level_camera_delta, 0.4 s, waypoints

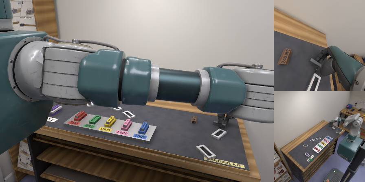R 362 422 744, 0 100 0, 67 0 74, 18, tips 15 29 124, 24 63 126, 6 61 126, -10 40 66, -22 40 59. Base. Camera 456, 0 36 93, 100 -1 0

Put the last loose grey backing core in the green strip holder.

R500500500500500500482t500507500i500490500m500492500r500500500l501500499 B500500500
